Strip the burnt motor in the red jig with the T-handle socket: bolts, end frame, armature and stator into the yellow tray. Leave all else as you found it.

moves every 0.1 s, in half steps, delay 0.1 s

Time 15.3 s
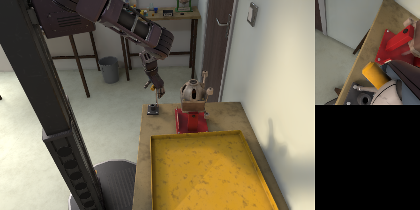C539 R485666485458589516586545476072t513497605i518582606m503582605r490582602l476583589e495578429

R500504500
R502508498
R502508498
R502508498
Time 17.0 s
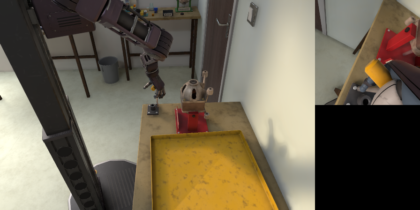C539 R485668484458589516586545476063t512489603i519550604m503581605r489551599l475554594e495579429

Ri498487494r501488493l505489497
Ri499488493r501489493l504489496
Ri499491494r502490492l504489495
Ri500494495r501491491l504490494
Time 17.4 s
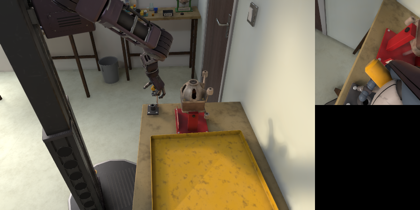C539 R485668484458589516586545476055t512489603i517533597m503581605r491535590l481540590e495579429

Ri500496496r501491491l504490493
Ri500497496r501492490l504492494
Ri499498496r501493490l503494494
Ri499499496r501494490
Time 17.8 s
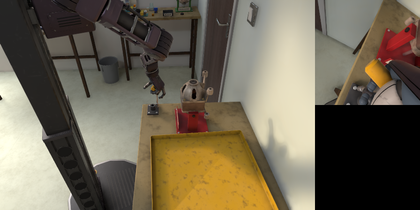C539 R485668484458589516586545476053t512489603i517528591m503581605r492524578l484528582e495579429

Ri500499496r501496491l502499496
Ri500499496r500498493l502499497
Ri500498496r500500494l502499496
Ri500499496r500500495l502499496
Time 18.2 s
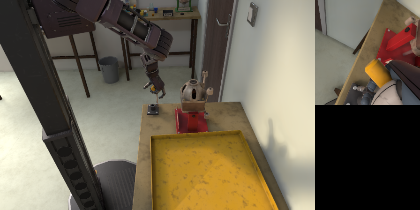C539 R485668484458589516586545476052t512489603i516526585m503581605r493520568l485524577e495579429

Ri500499496r500501495l502499496
Ri500499496r500501496l502500496
Ri500499496r500501496l502500496
Ri500500496r500502496l502500496
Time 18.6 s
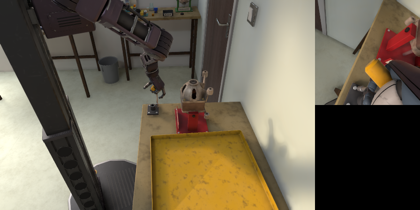C539 R485668484458589516586545476051t512489603i516524578m503581605r493522560l485523569e495579429

Ri500500496r499502496l502500496
Ri500500496r499502497l502500496
Ri500500496r499502497l502500496
Ri500500496r500502497l501500496
Ri500501496r500502497l501500496
Ri500501496r500503497l501501496
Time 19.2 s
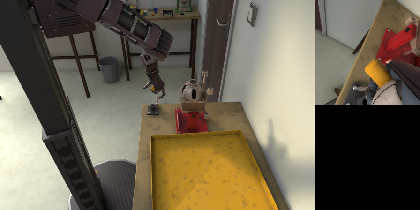C539 R485668484458589516586545476051t512489603i516525571m503581605r493525555l485523564e495579429

Ri500501496r499503497l501501496
Ri500501496l501501496
Ri500501496r499502497l501501496
R498496500i500501496r499502496l501501496
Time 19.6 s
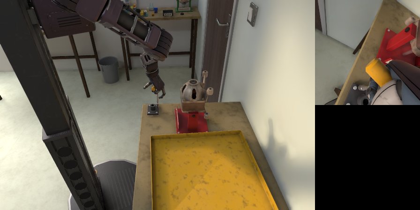C539 R485668484458589516586545476052t512489603i516526566m503581605r492527554l485524559e495579429

R498490500i500502496l501501496
R500478502i500502497r499502495l501501496
R500468502i500502497l501502497
R500454500500502500500i501502497r500501494l501502497
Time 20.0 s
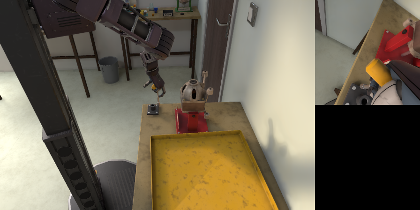C539 R485663484458589516586545476053t512489603i516529561m503581605r492528553l484525555e497577428

R502442498500506500500i501502497l501502497
R506428497500512500500i501502497l500502497e533464490
R510418498498516500500i500502497r501502494l500502497e537450492
R514406498498522500500i500502497r500502495l500502497e545428500
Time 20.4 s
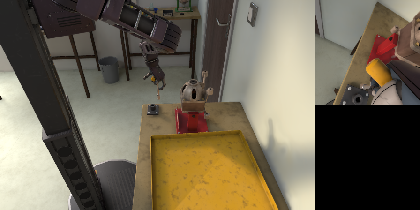C539 R487649484459589519584545469054t512489603i517531557m503581605r492528552l484527552e504569425

R517400495500526500500i500503497l500501496e548408508
R523398492500528500500e545398504
R531400489498528502500i500503498r499502496e536398500
R538404483498528502500i500503497e531396491
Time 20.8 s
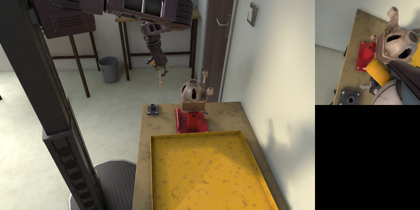C539 R492627482464589527576545453056t512489603i517534555m503581605r492528552l483527552e513549426

R545410480500528500500r499503497e525404479
R549420479500526500500e518418475
R547432480498522500500i501500498r500503497e512426476
R536452486498516500500i501501498m500498500
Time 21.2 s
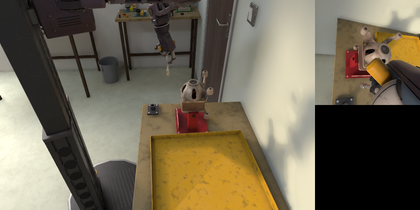C539 R503611478469589533566545440056t512489603i517535554m503582605r492529553l483527552e517531420

R523466492500512500500i501501497r500502496
R511482496i501502496m500497499r500502495e500470498
Re497476509
Ri500502496m499497500r499501494
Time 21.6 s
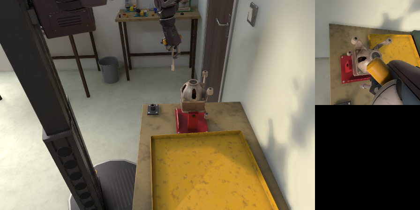C539 R507606476471589535563545436056t512489603i518535554m504581605r492529552l484527552e517524419

hold
Ri500498502m500501501r500500501l501500501
Ri501498503r500501508l501502507
Ri501498504m501502501r501501508l501502508
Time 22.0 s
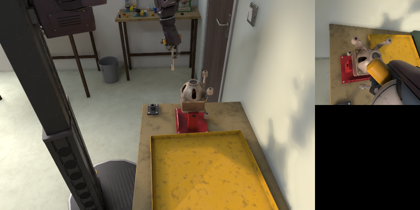C539 R507606477471589535563545436055t512489603i518533556m503581605r492528555l484527554e517524419

Ri501499504r500502509l500503508
Ri500498504m500499500r500499505l501500504
Rr500497503l501498502
Ri498497501r500497502l502497501
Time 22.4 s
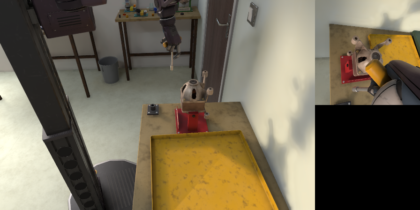C539 R507606477471589535563545436054t512489603i518531561m504581606r493528564l484528562e517525419

Ri498496500r500497502l502498502
Ri497496500r500498503
Ri498496501r500498503
Ri500498503l501500500
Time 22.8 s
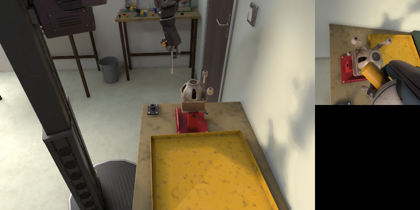C539 R507606477471589535563545436052t512489603i515527562m503581606r493525567l485525564e517525419

Ri502500505l501500499
Ri503502508
Ri502503509l500500498
Ri501504508
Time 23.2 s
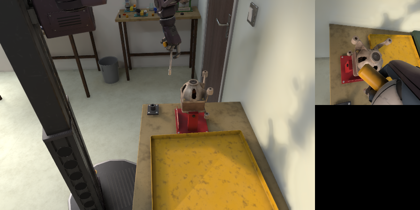C539 R507606477471589535563545436052t512489603i518527571m503581606r493524568l484525563e517525419

Ri500502506l501501499
Ri499498501
Ri498494495l502501501
Ri497495492l502500502
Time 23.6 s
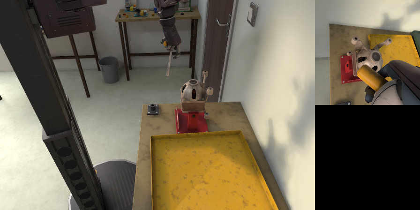C539 R507606477471589535563545436052t512489603i517527574m503581606r493524568l485526563e517525419

Ri497496490l502500503
Ri497498491r500500499
Ri499500494l501500501
Ri502503500l500500499
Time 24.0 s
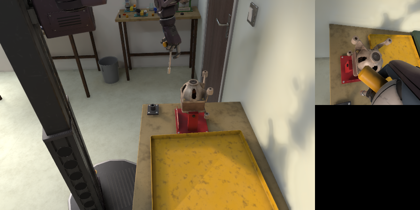C539 R507606477471589535563545436050t512489603i514524564m503581606r493524570l485525564e517525419

Ri503504505l499500499
Ri503504509l499500499
Ri502504509l499500499
Ri501504508
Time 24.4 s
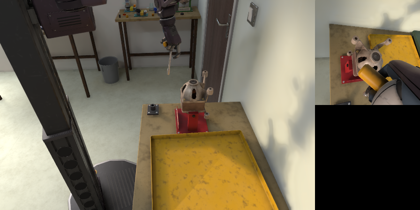C539 R507606477471589535563545436053t511489603i518528572m503581606r493524568l484525563e517525419

Ri501501505l501501500
Ri500496499l502501501
Ri498494495l502500502
Ri498495491l503500502
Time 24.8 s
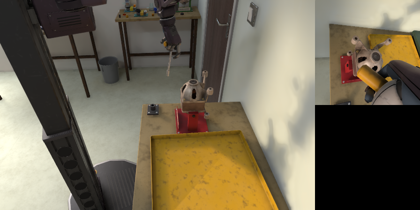C539 R507606477471589535563545436052t511489603i518527574m503581606r493524568l485526564e517525419

Ri497496490l502500501
Ri497498491l501500500
Ri498500494l500500499
Ri500503500l499500499
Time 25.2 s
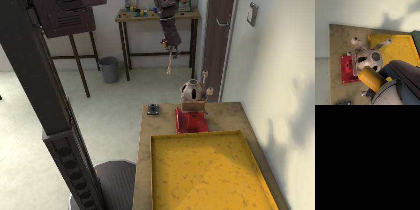C539 R507606477471589535563545436050t511489603i514524563m503581606r493524569l485525564e517525419

Ri503504506l499501499
Ri503503509l500501500
Ri502504509
Ri502504508l502500501
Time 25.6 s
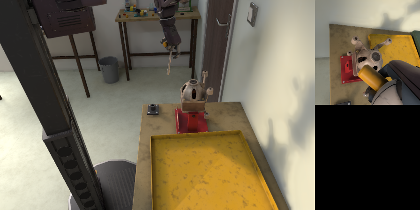C539 R507606477471589535563545436052t512489603i517528572m503581606r493524568l484526563e517525419

Ri501502505
Ri500497499
Ri498496491r500499493l501499494
Rr500498492l502498492
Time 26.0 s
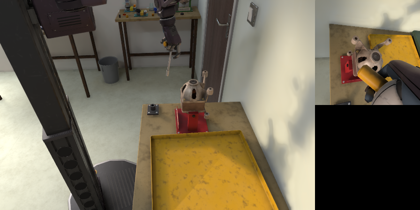C539 R507606477471589535563545436052t512489603i518527573m503581606r493524567l485526562e517525419

Rr500499492l502498491
Rr499501495l502499492
Rr499502496l502500492
Rr499502496
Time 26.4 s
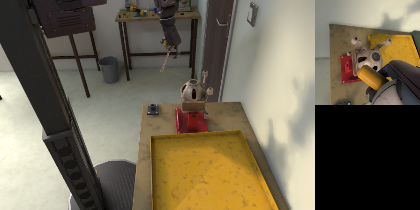C539 R507606477471589535563545436052t512489603i517526568m503581606r493524558l485524552e517525419

Rr499502497
Ri500499499r499502497
Rr499502497
Rr499503497
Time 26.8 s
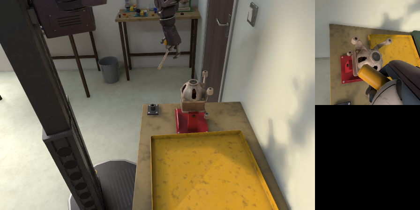C539 R507606477471589535563545436051t512489603i517526567m503581606r493526555l486524549e517525419

hold
Rr499503497
hold
R494502503500496500500
R491510508499488496500r499503497
R482522515499474492500
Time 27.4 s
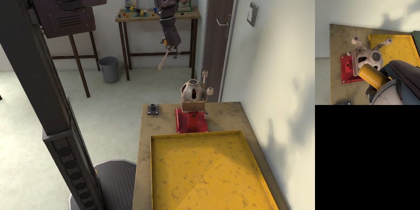C539 R506607477470589534564545438051t512489603i517526567m503581606r493527554l486524549e517525420

R470538525498454488500
R456554530499434484500r499502496
R442570530504416479500e486558537
R433578524508406476500r498502496e486590515
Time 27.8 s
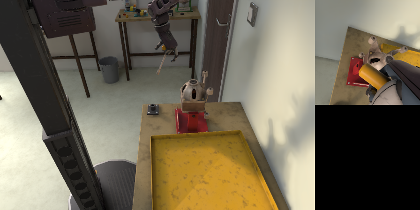C539 R500616482468592522587537468051t512489603i517526567m503581606r493527553l486524549e515533428

R429586510514402475500e487618482
R433588497521408478500e483630448
R443588486523416482500e479620426
R454586480524428486500e474600421
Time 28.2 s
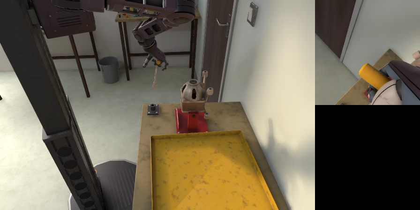C539 R486635483473596512591522535051t512489603i517526567m503581606r492526553l485524549e511558421

R466582479521442490500e474578431
R479570483515458495500e474560444
R488556490510474496500e477546459
R495540493506488499500
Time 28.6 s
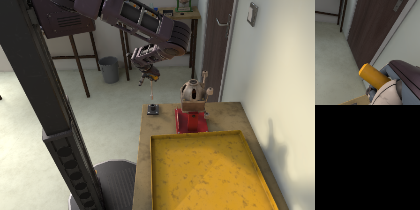C539 R479651479474596514571510570051t511489603i517526567m503581606r492526553l485524549e506572409

R500524498502496500500
R500514500
hold
hold
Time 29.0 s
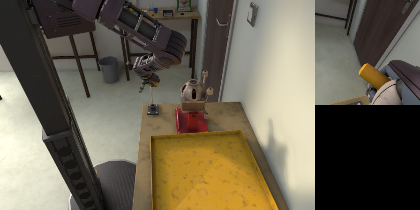C539 R479656479473595514568508573051t512489603i517526567m503581606r492526553l485524549e504574408

hold
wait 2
R500498502
hold
hold
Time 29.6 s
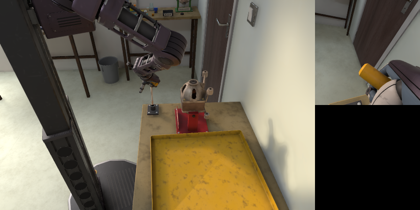C539 R479656479473595514568508572051t512489603i517526567m503581606r492526553l485524549e504574408

hold
R498504502502500498500
R498508502
R498512502502500498500
R496512503502500498500
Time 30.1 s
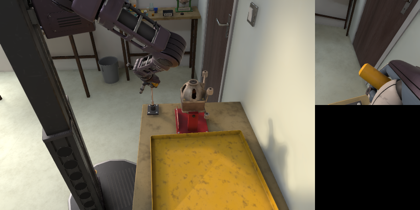C539 R479658479475595515569507572051t512489603i517526567m503581606r492526553l485524549e503575408

R496514501502500498500
R498512500
R500510500
R498506502
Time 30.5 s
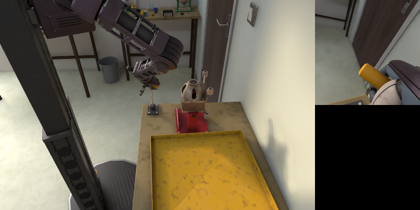C539 R479660479475596516569505573051t512489603i517526567m503581606r492526553l485524549e501578408

R498502502
hold
hold
R498508500
R498516500
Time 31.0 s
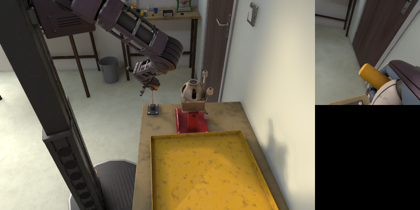C539 R479661479475596516569505573051t512489603i517526567m503581606r492526553l485524549e501578408

R498518500
R498516500
R498512500
R498504502
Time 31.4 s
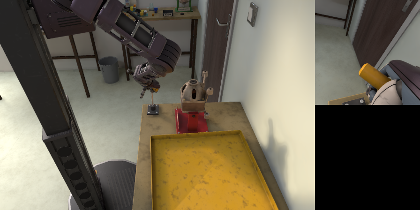C539 R479665479475596516569506573051t512489603i517526567m503581606r492526553l485524549e499580408

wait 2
Rr500501499l501500500
Rr500500499l500501500
Rt500498499i500501501m500502500r500501501l499501501
Rt500496498i500502502m500505500r499503502l498501501
Rt500497499i501511519m500508500r499505513l497504517
Rt501500500i501537538r498535543l497523540
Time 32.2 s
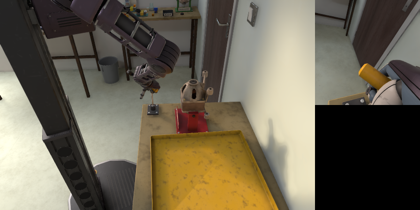C539 R479665479476596516569505572056t512487602i517527569m503584606r492527555l483524551e499580408

Rt501503502i500555533r498570541l495562533
Rt501503501i500541516r498558529l495556518
Ri501524500r500541502
Rt500506502i501506498m500496500r500502499l499508498
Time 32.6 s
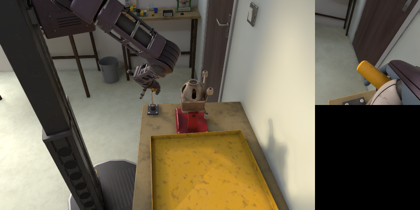C539 R479665479476596516569505572080t513488603i517578607m503589606r489588602l477579590e499580408

R498500502494500501500t500507502e507490517
R500500500486500502500t500507501i500499499m500496500r500493501
R500500500478500504500m500496499r500494501e512480532
R500498498471500507500t500503501i500498501m500499500e510480533
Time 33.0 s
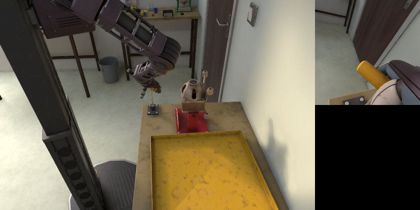C539 R479665478475596510569511572074t513497605i518581605m503585606r490586602l477583589e501577413

R499496496467500508500t500511501i500494501m500497500r500497500e510480535
R499494496467498508500t500500499i500501500m500499500e507482539
R499494496467496508500t500497499i500502499e504484534
R497494496469496507500e499488531
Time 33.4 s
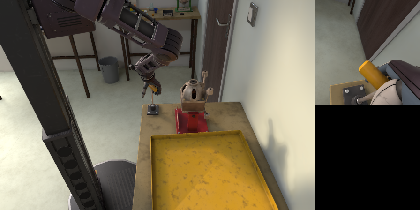C539 R479664477469594487567531568066t513502605i518579606m503582605r490582602l477583589e502574420

R500494498475498506500e498494523
R498494498483498505500
R498498500490498504500
R498500500
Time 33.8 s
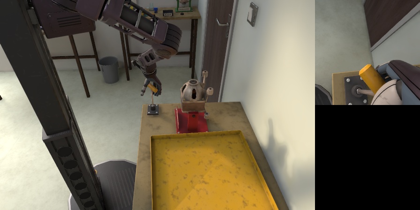C539 R479663476466589471564545563072t512497605i518581605m503582605r490582602l477583589e502572424

hold
hold
hold
hold
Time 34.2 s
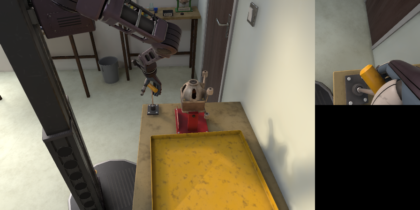C539 R479663476465589471563545563072t512497605i518581605m503582605r490582602l477583589e502572424

hold
hold
R498502500500504500500e494510491
R496504499500506500500e491516485
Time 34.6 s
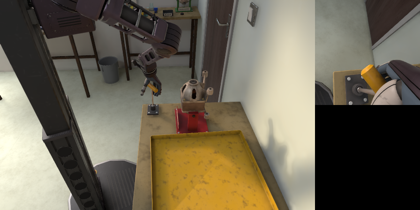C539 R479663476465589471564545562072t512497605i518581605m503582605r490582602l477583589e502573423

R493508497500510500500e489520486
R494510499500512498500e488520488
R494508499500510500500
R496506499500506500500
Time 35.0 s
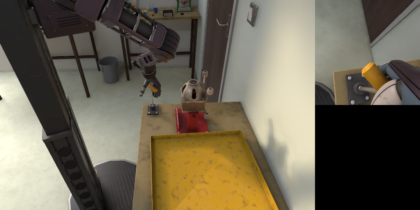C539 R478665475463589473568545557072t512497605i518581605m503582605r490582602l477583589e499577421

hold
hold
hold
hold
